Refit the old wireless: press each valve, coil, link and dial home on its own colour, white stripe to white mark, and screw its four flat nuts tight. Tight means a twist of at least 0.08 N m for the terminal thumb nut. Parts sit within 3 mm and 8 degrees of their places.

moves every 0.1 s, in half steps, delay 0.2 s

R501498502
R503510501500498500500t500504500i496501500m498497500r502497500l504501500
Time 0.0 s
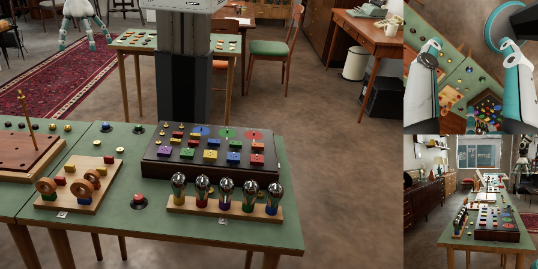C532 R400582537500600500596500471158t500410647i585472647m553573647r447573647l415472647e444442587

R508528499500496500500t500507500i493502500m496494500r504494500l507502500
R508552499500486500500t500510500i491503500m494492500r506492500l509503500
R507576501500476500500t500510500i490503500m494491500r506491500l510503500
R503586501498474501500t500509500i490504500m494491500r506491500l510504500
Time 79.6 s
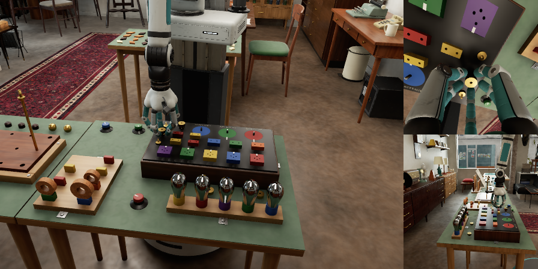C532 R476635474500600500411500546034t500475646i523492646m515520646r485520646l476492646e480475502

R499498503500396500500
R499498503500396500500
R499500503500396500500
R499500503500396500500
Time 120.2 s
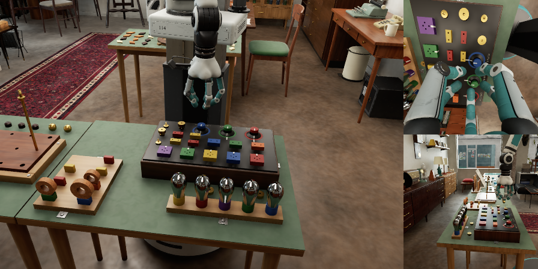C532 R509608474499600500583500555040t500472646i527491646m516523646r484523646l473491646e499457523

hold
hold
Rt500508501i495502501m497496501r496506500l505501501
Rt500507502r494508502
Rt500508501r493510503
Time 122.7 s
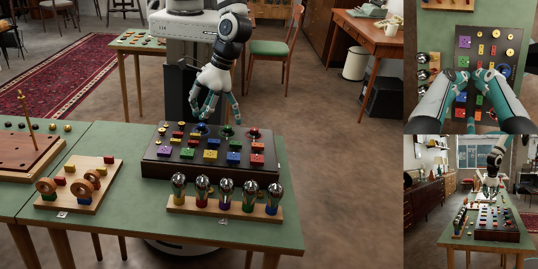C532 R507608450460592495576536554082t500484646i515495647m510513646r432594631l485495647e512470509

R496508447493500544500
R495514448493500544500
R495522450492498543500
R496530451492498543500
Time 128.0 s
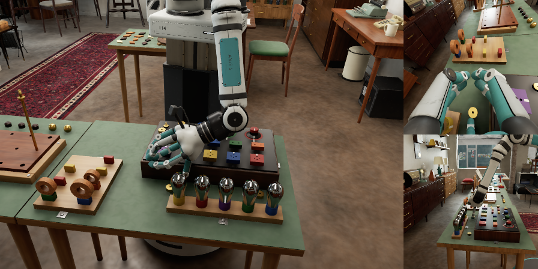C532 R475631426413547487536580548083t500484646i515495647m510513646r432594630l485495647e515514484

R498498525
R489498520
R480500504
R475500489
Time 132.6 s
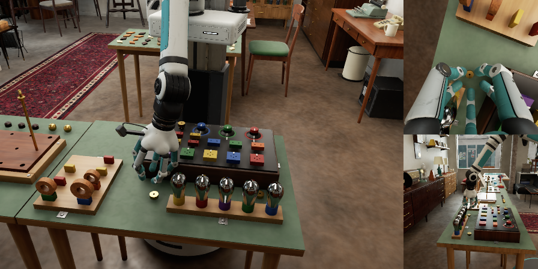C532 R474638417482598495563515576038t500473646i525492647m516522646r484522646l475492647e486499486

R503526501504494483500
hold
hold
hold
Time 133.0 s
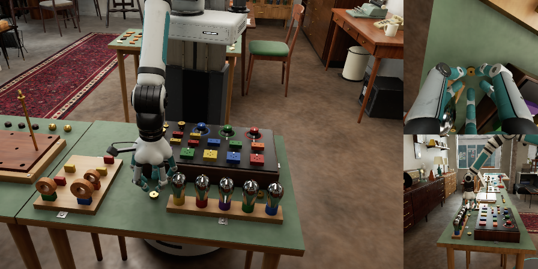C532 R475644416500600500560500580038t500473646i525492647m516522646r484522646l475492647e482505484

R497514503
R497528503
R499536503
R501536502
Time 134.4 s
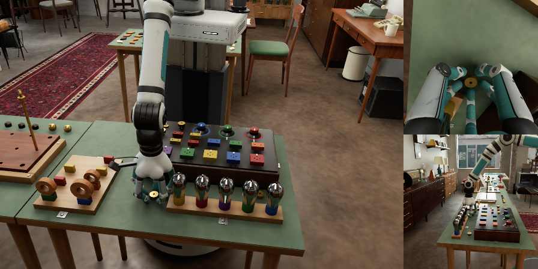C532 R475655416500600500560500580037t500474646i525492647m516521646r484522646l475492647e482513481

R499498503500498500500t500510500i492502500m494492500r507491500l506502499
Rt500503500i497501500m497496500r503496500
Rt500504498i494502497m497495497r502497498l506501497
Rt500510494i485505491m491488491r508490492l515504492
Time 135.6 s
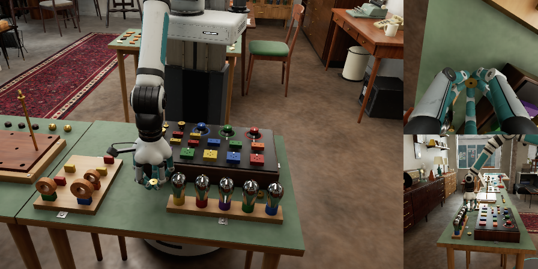C532 R475640419499600499560501580019t500483647i517495647m510515647r489514646l484495647e482497487

R494456605
R495474609502502499500
R496484605
R496492591
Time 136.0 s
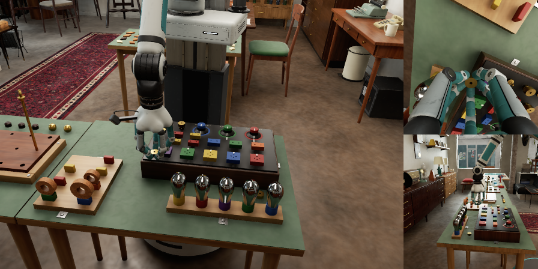C532 R474628439500600500561500579019t500483647i517495647m510514647r489514646l484495647e481480497

R496498576500502500500
R498506555
R497510538
R498508520
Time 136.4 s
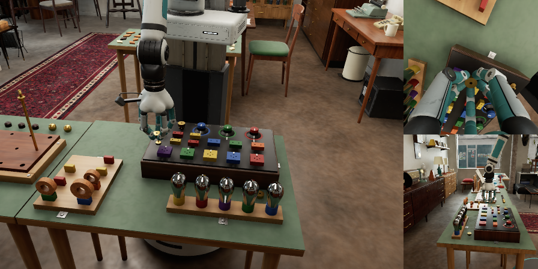C532 R474627457500600500562501578019t500483647i517495647m510514647r489514646l484495647e481473503

R500502509502500499500
Ri475505484m487479484r513483486
hold
R499500503
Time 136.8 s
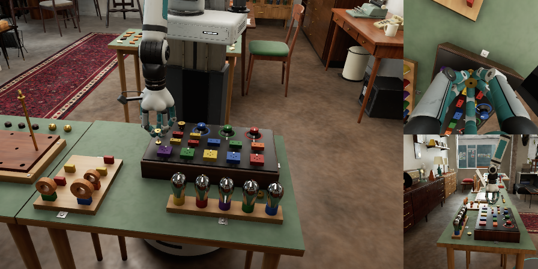C532 R474629460500600500562500578019t500483647i517495647m510514647r489514646l484495647e480474503

R498510501
R498522501498500501500t500518489m487480485r512483488
R498524501
R499520503
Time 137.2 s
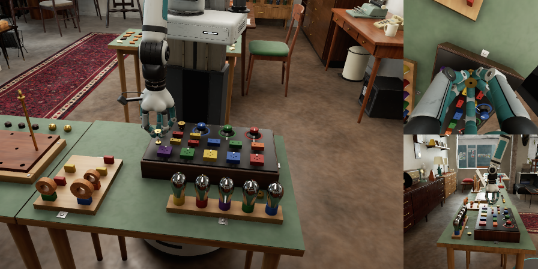C532 R474631460500600500562500578019t500483647i517494647m511514646r490514645l484495647e480476501

R499510503
Ri476507484m486480485l525505484
hold
hold
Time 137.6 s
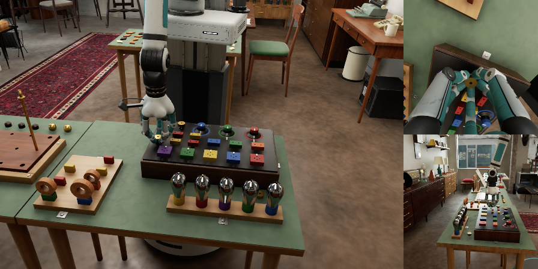C532 R474635460500600500562500578019t500483647i517494647m511514646r490514646l484495647e480478499

R499502503
R499504503499504498500
R498502501499526498500
R499502503500554500500
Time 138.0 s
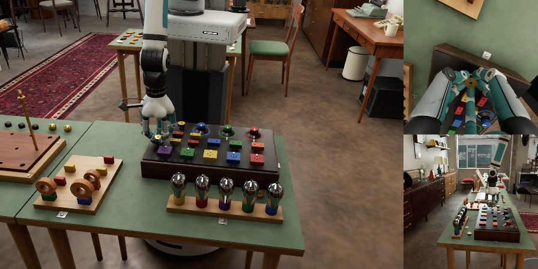C532 R474635460500600500562500578019t500483647i517495647m510514646r490514646l484495647e480478499

R499502503500580500500
R499500503500596500500
R499500503499602498500
R499502503499604498500
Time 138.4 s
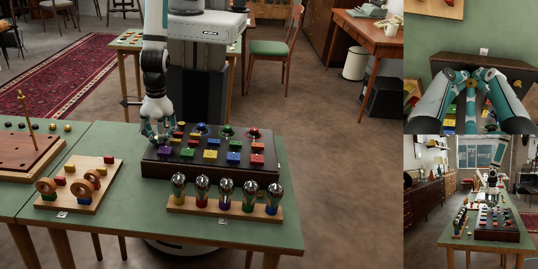C532 R474635460500600499590501543019t500483646i517495647m510514646r490514646l484495647e480478499

R499500503499604498500
R499500503500604500500
R499502503502604499500
R499502503499604498500
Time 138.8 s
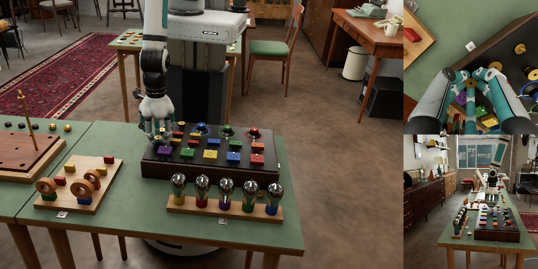C532 R474635460500600499595500469019t500483646i517495647m510514646r490514646l484495647e480478499

R499500503499604498500
R499500503499604498500
R498502501500604500500
R498500501500604500500
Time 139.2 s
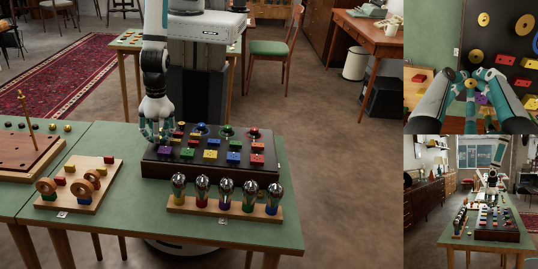C532 R474635460500600500546500411019t500483646i517495646m510514646r490514646l484495647e480478499

R498500501499604498500
R498502501499604498500i476505485l525504484
R498500501498604501500
R498500501498602501500
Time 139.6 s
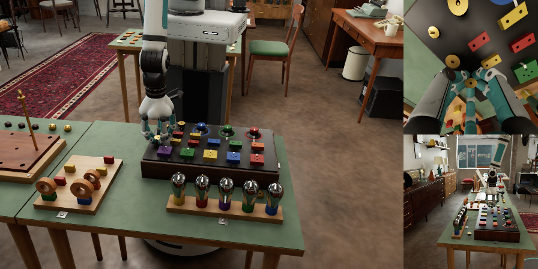C532 R474635460500600500470500405019t500483646i517495647m510514646r490514646l484495647e480478499

R499502503499602498500
R498500501499604498500
R498500501500604500500
R498502501500602500500
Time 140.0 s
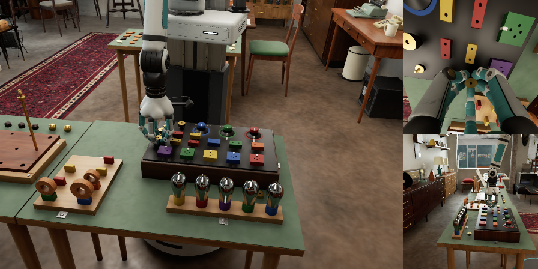C532 R474635460500600500412500452019t500483646i517494647m510514646r490514646l484495647e479478499

R498500501498602501500
R498500501498604501500
R498502501500604500500
R498502501500604500500
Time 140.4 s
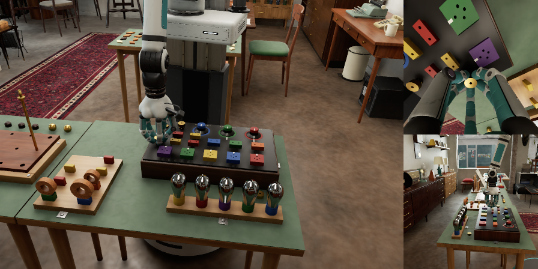C532 R474635460500600500404500527019t500483646i516494647m510514646r490514646l484495647e480478499

R498500501500602500500
R498500501498602501500
R498502501498602501500m487480486r511483488l526504484
R498500501500574500500
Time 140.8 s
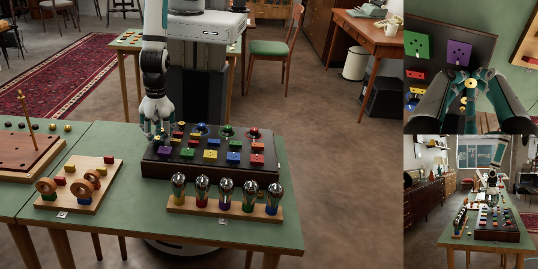C532 R474635460500600500450500586019t500483646i516494647m510514646r489514646l484495647e480478499

R498500501500532500500
hold
hold
R498502501500496500500t500512493i484504491m491486491r508488493l518503490
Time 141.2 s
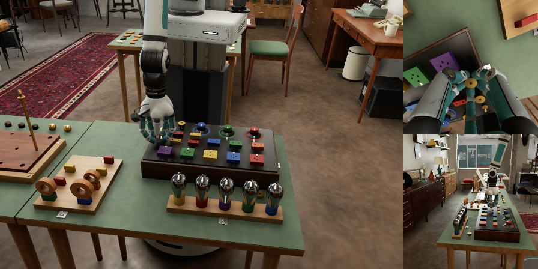C532 R474635460500600500491500600019t500483646i517495647m510514646r489514646l484495647e480478499

Rt500503498i496501498m498497498r502497498l504501498
R498500501500494500500t500499500i500499500m501500500r500501500l499500500
R499500503499492498500i500499500m501500500
R499500503499488498500t500499500i500499500m501500500r500500499
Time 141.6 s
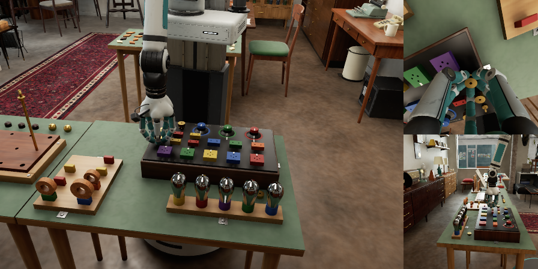C532 R474635460500600500489500599020t500482646i517495647m511515647r489514646l483495647e480478499

R499496503500480500500t500499500i500499500r500500499l499499500
R499496503500458500500t500496499i503499499m502502499r498503499l497499499
R499498503500434500500t500494499i506498499m503505499r497505500l494498499
R499498503500412500500t500496500m504505499r497505501
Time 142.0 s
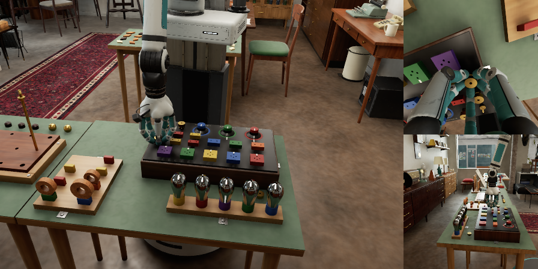C532 R474635460500600500477500597024t500480647i519494647m512516647r488515646l481494647e480478499

R499498503500400500500i503499500m502503500r498503501l497499500
R498498501500394500500r500501501
R498498501500392500500
R499498503500392500500
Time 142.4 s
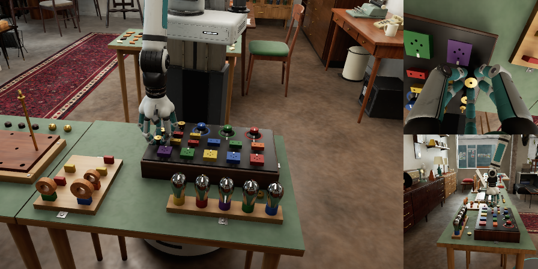C532 R474635460500600500421500562034t500476646i524492646m515520646r485520646l477492646e480478499

R499498503499394498500
R499498503499394498500
R499498503500392500500
R499498503500392500500
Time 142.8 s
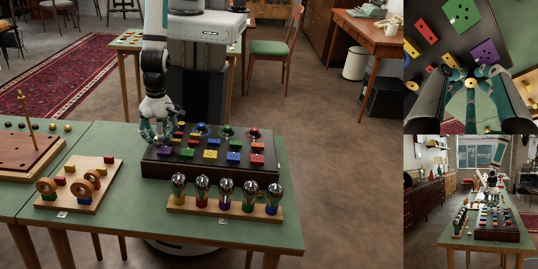C532 R474635460500600500401500486033t500476647i524492646m515520646r486520647l477492646e480478499

R498498501500392500500
R498498501500394500500
R499500503500394500500
R499500503500392500500
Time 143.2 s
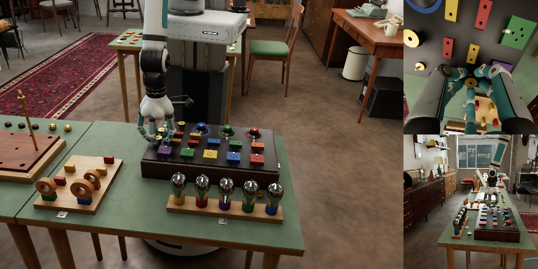C532 R474635460500600500442500419033t500476647i524492646m515520646r486520647l477492646e480478499

R499498503500392500500
R499498503499392498500
R499498503499392498500
R499498503500394500500
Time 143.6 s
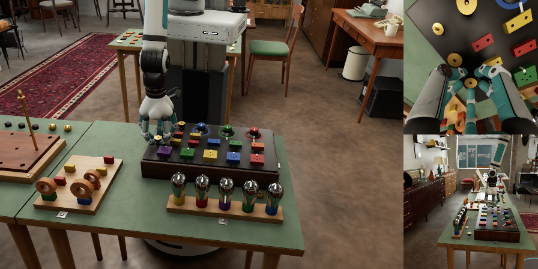C532 R474635460500600500518500402033t500476647i524492646m515520646r486520647l477492646e480478499

R499498503500394500500
R498498501500392500500
R498498501498392501500
R499498503498392501500
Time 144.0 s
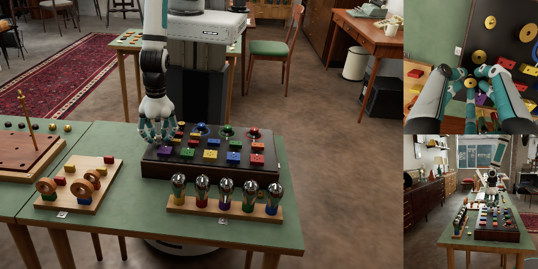C532 R474635460500600500583500445033t500476647i524492646m515520646r486520647l477492646e480478499

R499498503500392500500
R499498503500394500500
R499500503500394500500
R499498503500392500500
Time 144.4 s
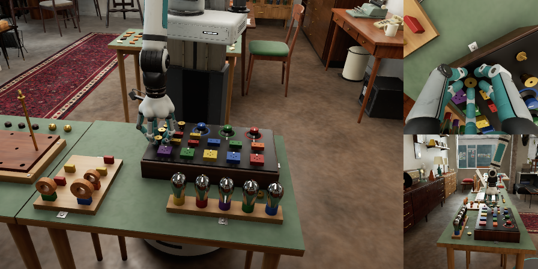C532 R474635460500600500597500522033t500476647i524492646m515520646r486520647l477492646e480478499

R499498503500400500500
R499498503500438500500
R499498503500478500500
hold
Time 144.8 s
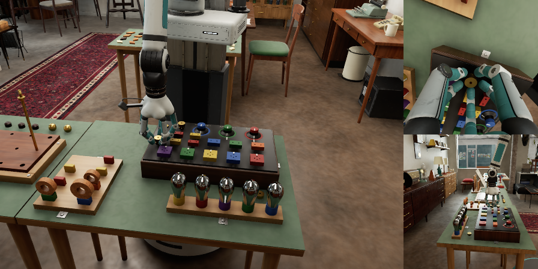C532 R474635460500600500557500582033t500476647i524492646m515520646r486520647l477492646e480478499

hold
R499498503499504498500t500503500i497501500m498498500r502497500l503501500
R499498503499510498500t500507500i494502500m496495500r504494500l506502500
R498500501500526500500t500510500i491503500m494492500r506492500l509503500
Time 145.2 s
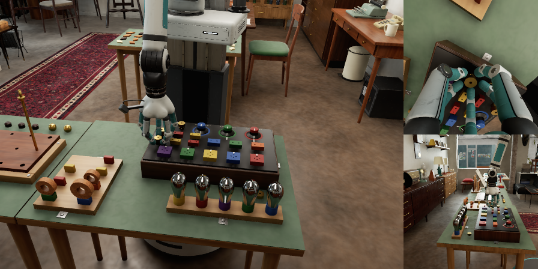C532 R474635460500600500554500584033t500476647i524492646m515520646r486520647l477493646e480478499

R498500501500546500500t500505500m494492500r503495500l507502500
R499498503500572500500t500499500m497496500
R500500504500594500500t500505497i494502496m497495496r504494496l505501497
R499500503500604500500t500512494i486505491m492488491r510486491l514504491
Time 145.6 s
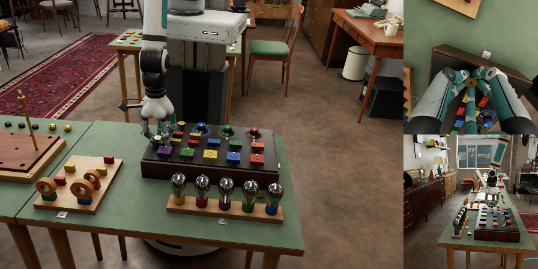C532 R474635460500600500574500568022t500481648i518494648m511515648r489516648l482494647e480478499

R499500503500606500500t500519490i478508485m487482485r514480485l522507485
R499498503500606500500t500519489i477508485m486482485r514480484l523507484
R499498503500606500500i478508485
R499498503500606500500m486483486l522506485
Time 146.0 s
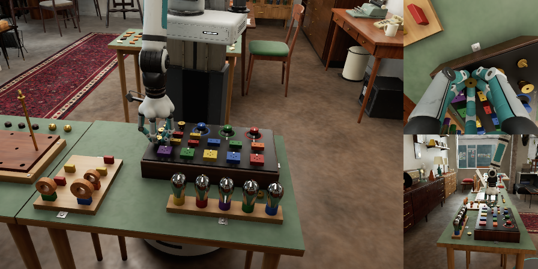C532 R474635460500600500600500497019t500483647i517494646m511514646r490514647l483495646e480478499

R499496503500606500500t500517490r513480485l522506486
R499496503500606500500i479508486
R499498503500606500500
R499496503500604500500
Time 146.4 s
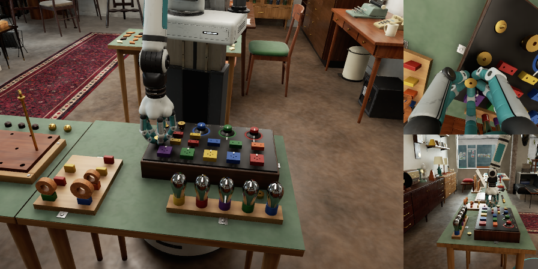C532 R474635460500600500568500427019t500483646i516494646m510514646r490514647l483495646e480478499

R499496503499604498500
R499498503499606498500
R499496503500606500500
R499496503500606500500
